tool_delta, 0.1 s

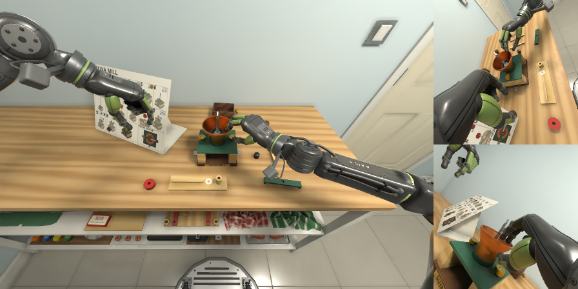R 54 340 384, -55 65 53, -44 -76 48, 26, tips 15 26 124, 23 67 126, 6 67 125, -10 40 66, -21 39 59. L -210 254 327, 1 100 0, -90 0 -43, 22, tips 15 -21 125, 15 -73 126, 7 -43 74, -10 -40 66, -21 -39 59. Base. Head 0 46. Camera 498, 0 72 70, 100 0 0

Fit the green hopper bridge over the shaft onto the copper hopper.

R493494464505503499501t500500500i500501499m500500500r500500500l500500500 L501500500t500500500i500499500m500500500r500500500l501500499 B500500500 E500500
